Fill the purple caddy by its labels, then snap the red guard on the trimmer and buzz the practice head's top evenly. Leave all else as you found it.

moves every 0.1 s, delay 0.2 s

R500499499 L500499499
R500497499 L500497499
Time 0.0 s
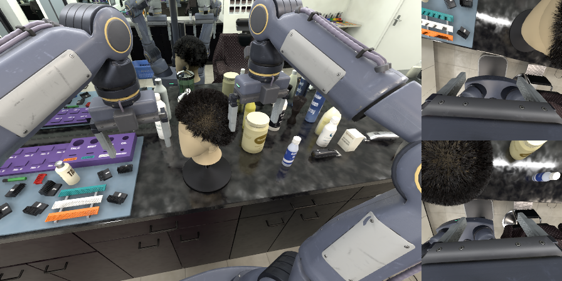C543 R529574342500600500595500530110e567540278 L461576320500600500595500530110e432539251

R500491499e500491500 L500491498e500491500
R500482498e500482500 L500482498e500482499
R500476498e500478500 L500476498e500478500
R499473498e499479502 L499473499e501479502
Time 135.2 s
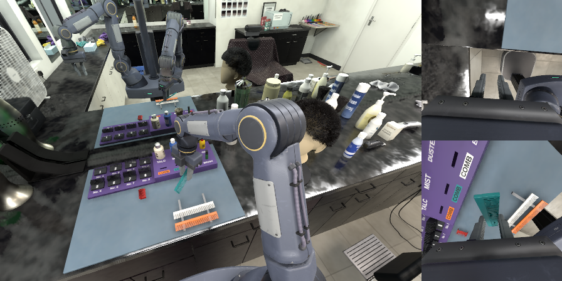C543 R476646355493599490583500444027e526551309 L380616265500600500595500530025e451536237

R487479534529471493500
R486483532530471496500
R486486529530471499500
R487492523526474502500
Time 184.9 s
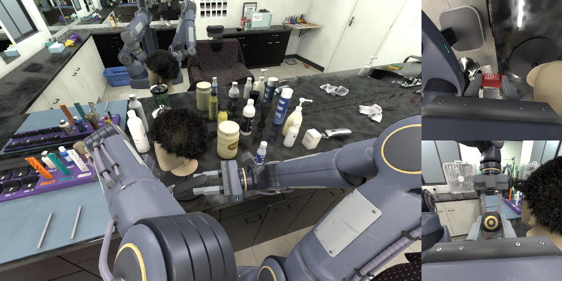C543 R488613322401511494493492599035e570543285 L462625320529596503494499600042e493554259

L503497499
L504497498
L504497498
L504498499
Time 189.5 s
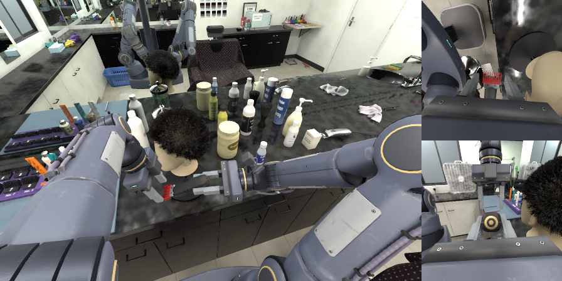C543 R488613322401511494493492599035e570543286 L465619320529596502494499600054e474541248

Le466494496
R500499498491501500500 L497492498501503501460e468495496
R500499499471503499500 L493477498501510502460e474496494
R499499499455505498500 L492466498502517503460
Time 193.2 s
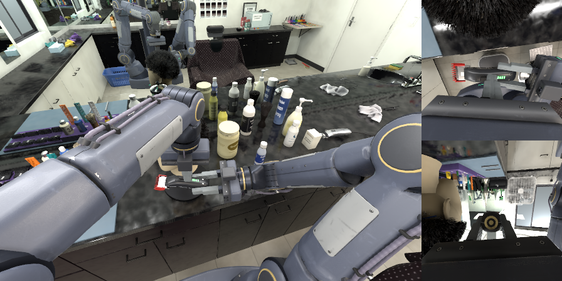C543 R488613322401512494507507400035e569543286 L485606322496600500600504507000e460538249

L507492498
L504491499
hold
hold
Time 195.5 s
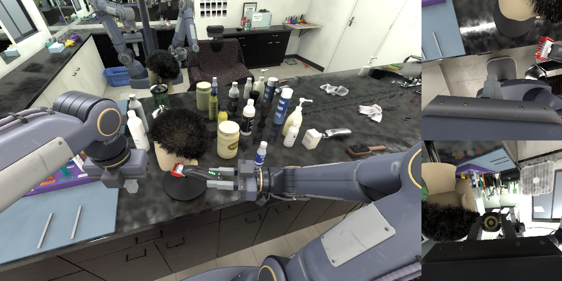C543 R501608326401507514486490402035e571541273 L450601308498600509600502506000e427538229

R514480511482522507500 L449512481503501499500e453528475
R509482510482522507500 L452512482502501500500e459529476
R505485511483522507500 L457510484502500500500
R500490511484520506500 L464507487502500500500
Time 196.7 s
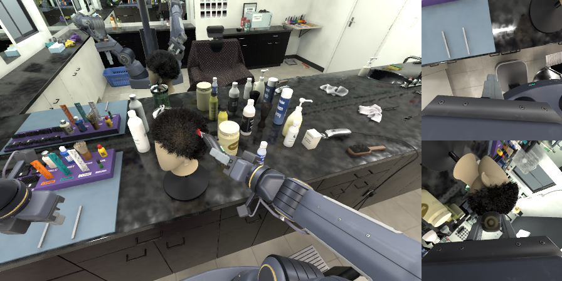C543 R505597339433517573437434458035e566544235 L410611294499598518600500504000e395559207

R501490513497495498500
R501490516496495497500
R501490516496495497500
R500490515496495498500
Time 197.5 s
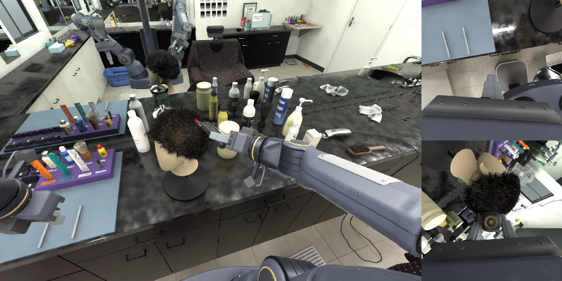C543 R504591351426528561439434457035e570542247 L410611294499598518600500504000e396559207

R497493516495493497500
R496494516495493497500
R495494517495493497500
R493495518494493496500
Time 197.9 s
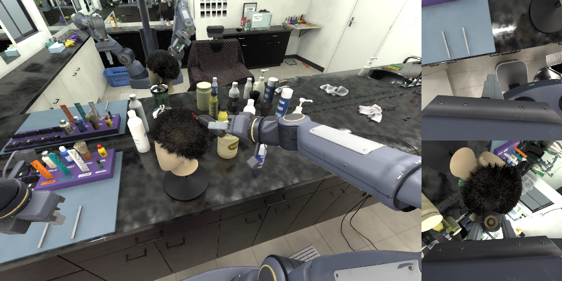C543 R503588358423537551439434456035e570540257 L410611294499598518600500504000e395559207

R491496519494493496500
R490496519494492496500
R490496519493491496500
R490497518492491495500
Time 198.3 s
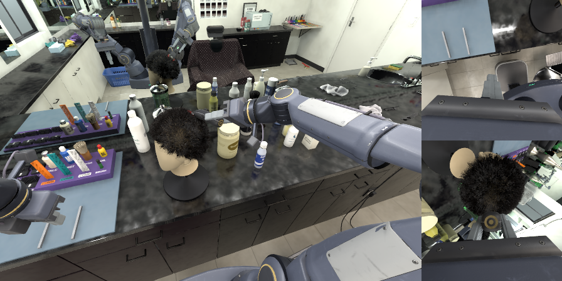C543 R500586366420546539440434456035e571540272 L410611294499598518600500504000e395559207

R490498517492491495500
R489499515492490495500
R491499513493491496500
R494499508495494497500
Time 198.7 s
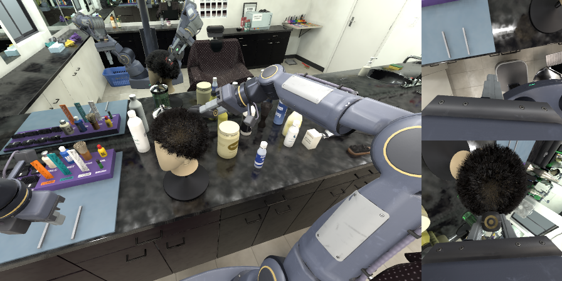C543 R495585375420556521441433455035e570544290 L410611294499598518600500504000e395559207

R498498504
R501496502501500501500
R504493503502502502500
hold
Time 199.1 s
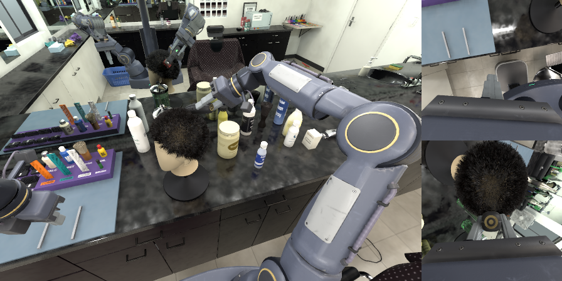C543 R492586379422562509442432455035e567548301 L411611294499598518600500504000e396559207

hold
hold
hold
hold
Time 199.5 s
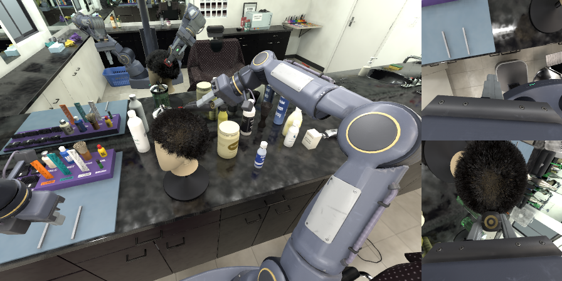C543 R493584380421560511442432455035e568548301 L410611294499598518600500504000e396559207

L501499500
R502499499
hold
R501498499
hold
R502498497502500501500
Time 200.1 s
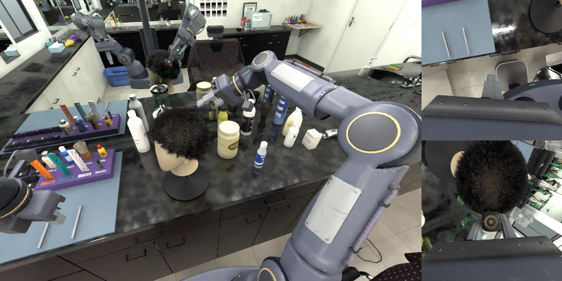C543 R493584380421560511442432455035e568548301 L411611294499598518600500504000e396558207

R511493489508502503500
R522488479516505506500
R530491464521507508500
R532499453523507508500
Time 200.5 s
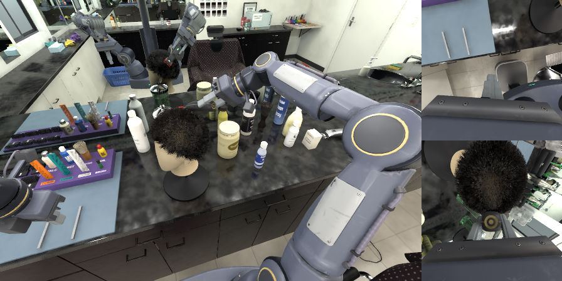C543 R495583378420558515443433452035e569546296 L411611294499598518600500504000e396559207

R525508452522506505500
R517515455520505504500
R508517465515504502500
R501516475511503501500
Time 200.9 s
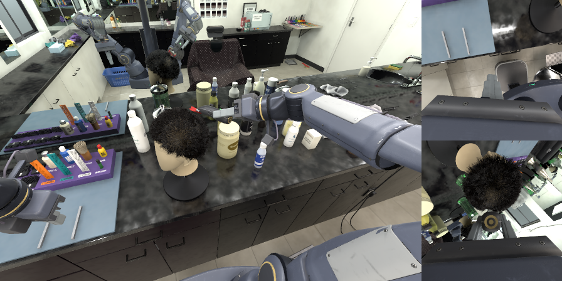C543 R507583362418540540443445438035e569540264 L410611294499598518600500504000e396558208

R496512488506501500500
R494507497
R494502502499499499500
R496498505498498499500
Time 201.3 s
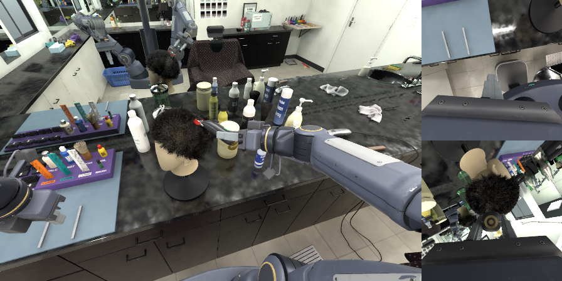C543 R509590351419530551441455433035e567540250 L411611294499598518600500504000e396558208

R496493508498497498500
R495491510497497496500
R494491512496497496500
R493491512496496496500
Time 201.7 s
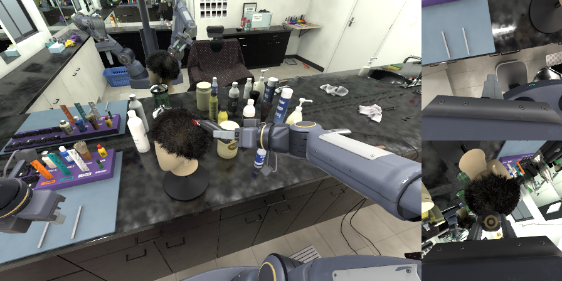C543 R506589353419533547442455432035e568540254 L411611294499598518600500504000e396558208

R493491512496496496500
R493492512496496495500
R492492512496496495500
R491492512495495495500
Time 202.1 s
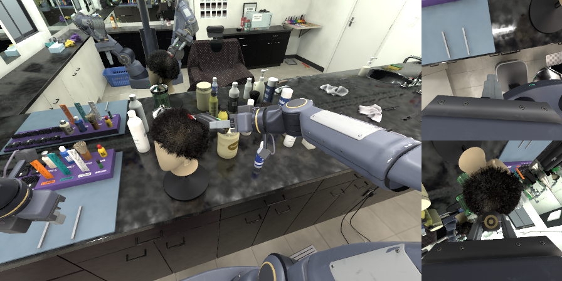C543 R503585358419542541443455432035e569540261 L411611294499598518600500504000e396558207

R490493513495495495500
R489494514495496495500
R488495513495496494500
R487495513495495494500
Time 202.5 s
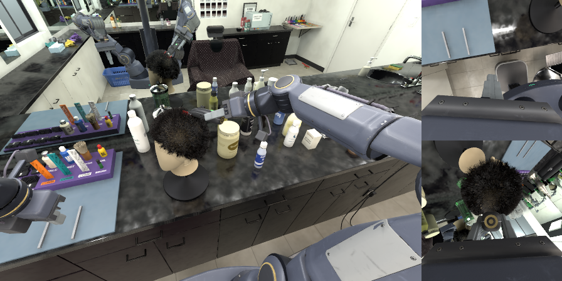C543 R499583364420552531444454431035e571541273 L411611294499598518600500504000e396558207

R486496514494494494500
R485496514493493493500
R486497513493493492500
R487498512493494492500
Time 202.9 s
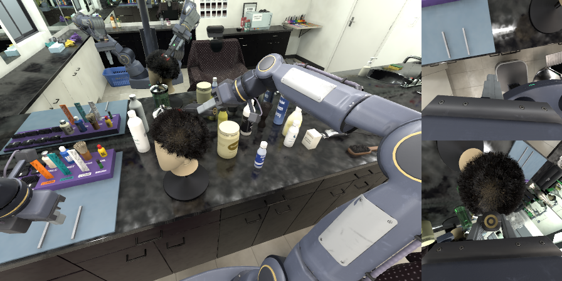C543 R493581371424562520444454431035e571544288 L411611294499598518600500504000e396558207

R488499511493494493500
R487499510494494493500
R487499510493493492500
R488500510492493491500
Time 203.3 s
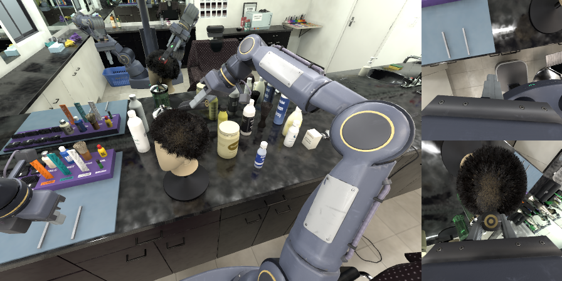C543 R487581376431573505445453431035e564549305 L411611294499598518600500504000e396559207

R491500507494495494500
R495499502498497498500
R501495501501500501500
R503492503502502503500
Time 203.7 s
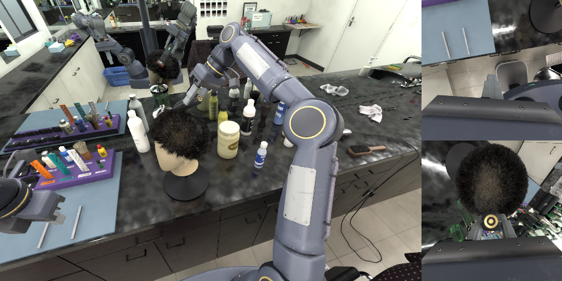C543 R482581380441580490446452431035e551557319 L411611294499598518600500504000e396559207

R502494503502502502500
R501497500501501501500
hold
hold
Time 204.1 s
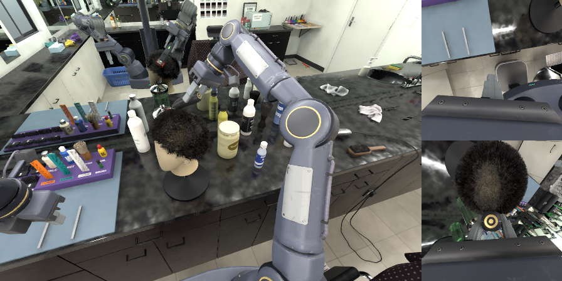C543 R482580382440579492446452430035e551557320 L411611294499598518600500504000e396559207

R510495494507502507500e527490482
R521491487513504513500e548479459
R532490477516505515500e551474440
R536493471516505515500
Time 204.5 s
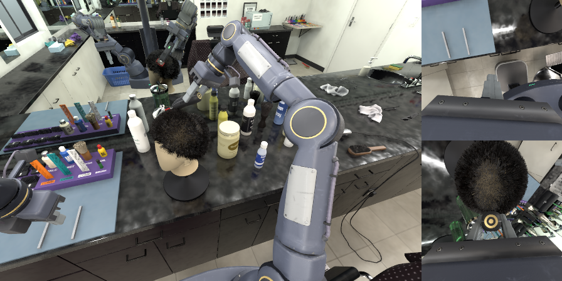C543 R483579381437577496447453429035e556555316 L411611294499598518600500504000e396559207

R538499467517505515500
R539508462519504515500
R537518459519504514500
R533525458519505512500
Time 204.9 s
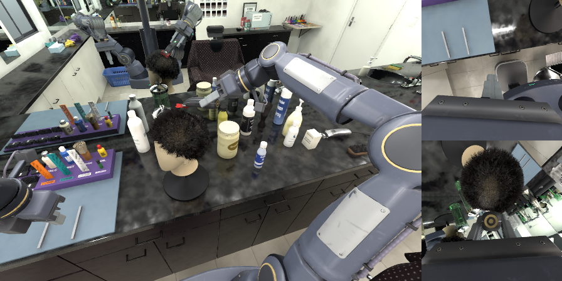C543 R498577370421558519452460422035e573544286 L411611294499598518600500504000e395559207

R524531461518505510500
R514536466516505509500
R505534476513504509500
R500528484511504509500
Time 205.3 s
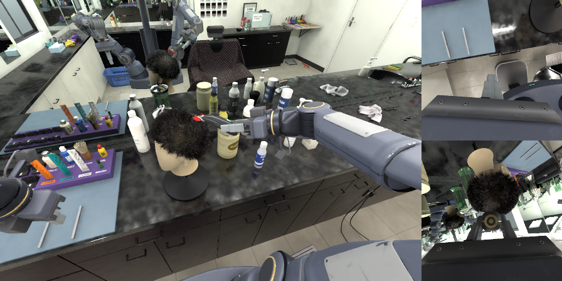C543 R512587354415534539451474417035e564538258 L411611294499598518600500504000e396558208

R497518493507503506500
R494507499502500502500
R494499502499498498500
R496494503498498496500
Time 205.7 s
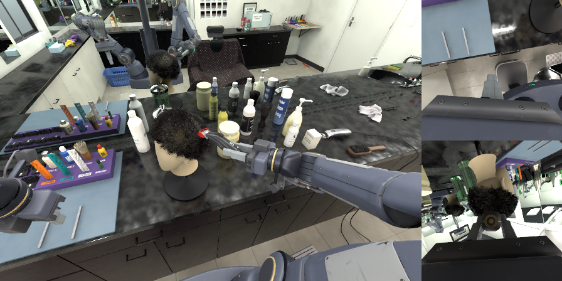C543 R513600346414517549448481417035e565538259 L411611294499598518600500504000e396558208

R497488505497498494500
R496484507496498493500
R494482508496498493500
R494483508496498494500
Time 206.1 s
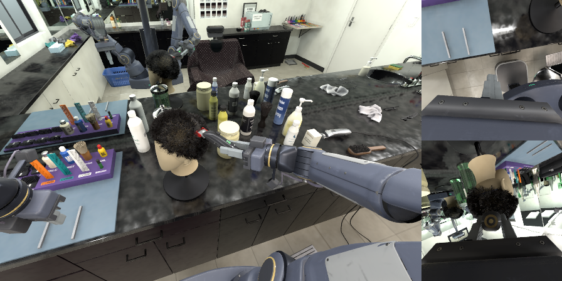C543 R511598348414524546450481416035e565538258 L411611294499598518600500504000e396558208

R493484508497498494500
R492485509497498494500
R492486509497498495500
R491487509497498495500
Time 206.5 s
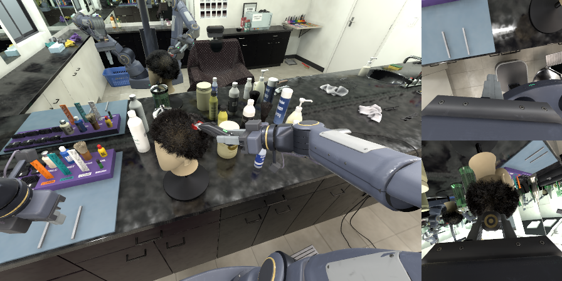C543 R508591352416535541450481415035e565539256 L411611294499598518600500504000e396558208

R491488509497498495500
R490489509496498495500
R489490509496498494500
R489490508496498494500
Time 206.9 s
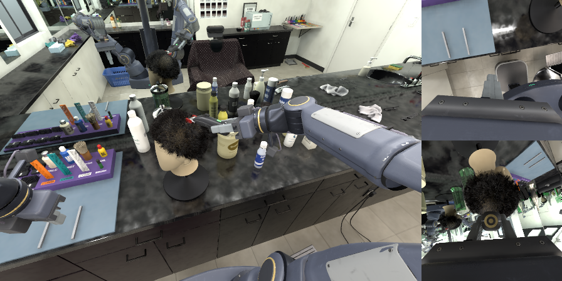C543 R504586356418545537451481415035e566539260 L411611294499598518600500504000e396558208

R488490509496498493500
R488491509496498493500
R487492510496497493500
R486493510496497493500
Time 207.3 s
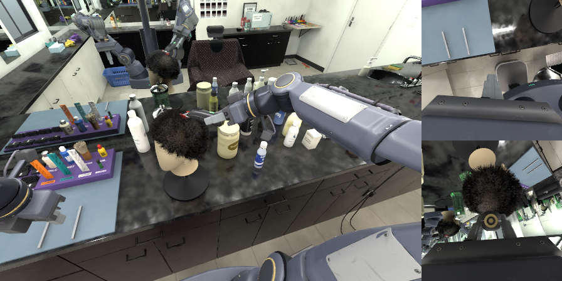C543 R499582360423555531452481414035e570540269 L411611294499598518600500504000e396558207

R484494511495498492500
R483494511495497491500
R482495511494497491500
R482496511494497490500
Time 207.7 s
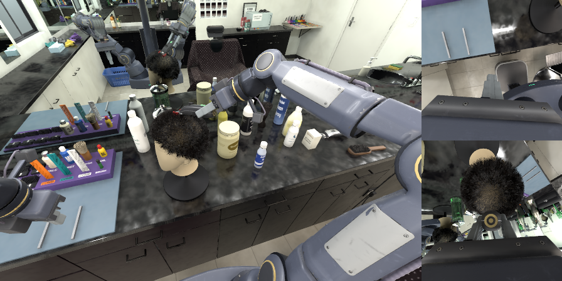C543 R492579365429566523453480414035e573543283 L411611294499598518600500504000e396558207

R483497510494497490500
R484498509494496489500
R484499509493496489500
R485500509493497489500
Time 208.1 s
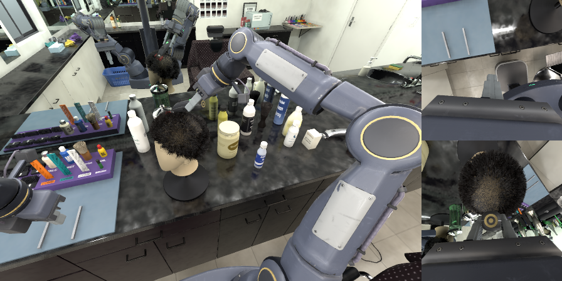C543 R484578370439579513455479413035e567548302 L411611294499598518600500504000e396558207

R485500508493496489500
R485500508493496488500
R487500507494497489500
R492500503496498493500
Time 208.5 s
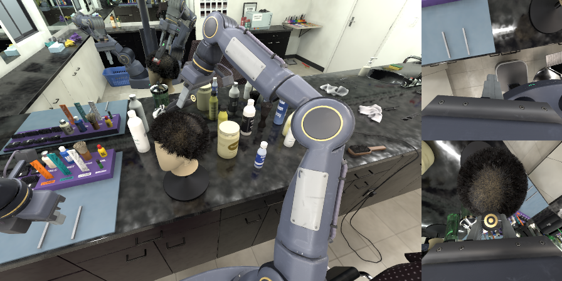C543 R477578374454589501456478413035e550555317 L411611294499598518600500504000e396559207

R498497501
R501493501501500502500
R501493501502501504500
hold
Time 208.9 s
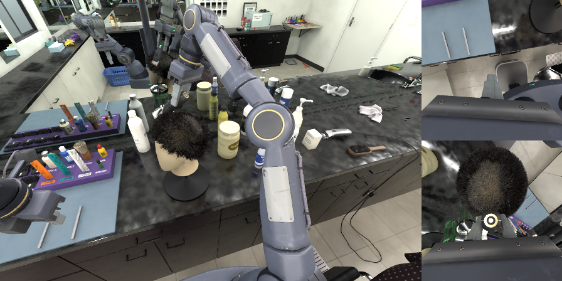C543 R473578376465593493456477413035e533561323 L411611294499598518600500504000e396559207

R501498500
hold
hold
hold
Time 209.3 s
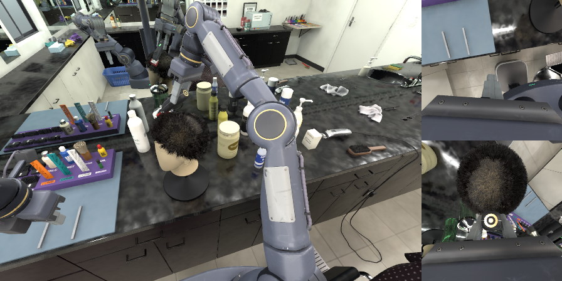C543 R473577377462592495456477413035e534561323 L411611294499598518600500504000e396559207

hold
R502499499
hold
R502499499
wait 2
R508496495505500506500
R514492491509500511500
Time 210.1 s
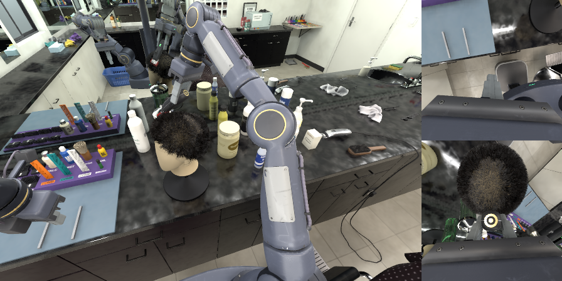C543 R473577377462592495456477413035e534561323 L411611294499598518600500504000e396559207

R523489486511500515500
R528489483513499517500
R533491478514498518500
R540497473515498518500e543475421
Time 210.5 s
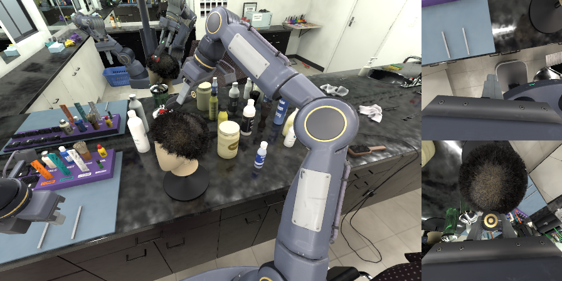C543 R480574374446584507460482410035e553553315 L411611294499598518600500504000e396559207

R544505470516499518500e521474408
R543512470517500518500
R538519473516500516500
R530525477515500512500
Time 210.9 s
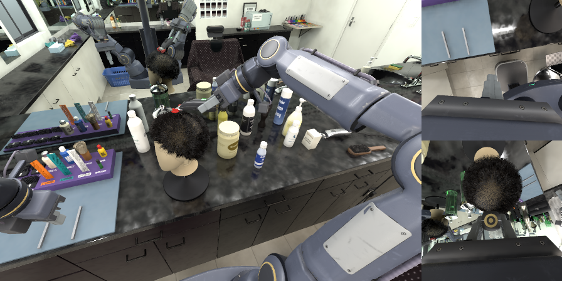C543 R497575363426563523465493406035e572543282 L411611294499598518600500504000e395559207

R522526482513500509500
R515523486509500507500
R508517491506500505500
R500511497
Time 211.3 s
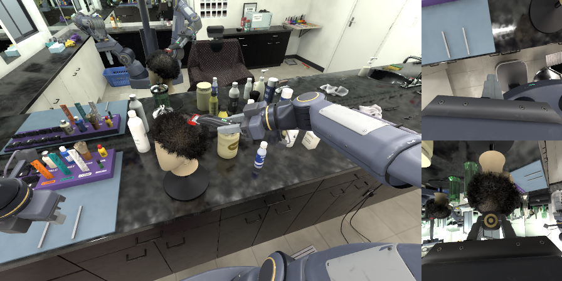C543 R509586354417543535464506407035e566539259 L411611294499598518600500504000e396558208

R495505501
R493500501500500498500
R493495501499500497500
R492490502498500496500
